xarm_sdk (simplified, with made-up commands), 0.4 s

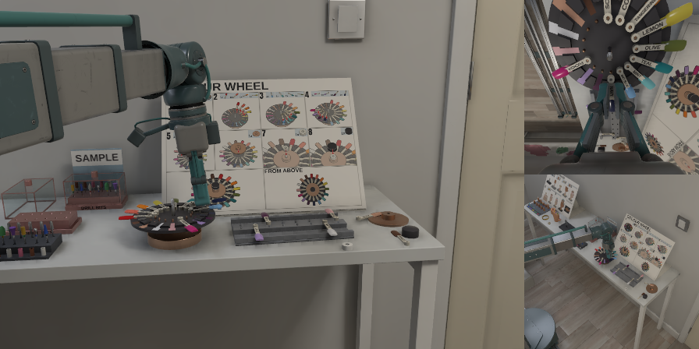R 652 -290 79, 0 -11 -99, 100 5 0, 6. Base. Camera -156 -327 323, 96 -9 -25, -9 -100 -1
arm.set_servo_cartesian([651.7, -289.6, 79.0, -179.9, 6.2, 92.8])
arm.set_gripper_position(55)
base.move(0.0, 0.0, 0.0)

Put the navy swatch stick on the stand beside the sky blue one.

arm.set_servo_cartesian([652.4, -288.7, 72.2, -179.9, 6.0, 93.0])
arm.set_gripper_position(33)
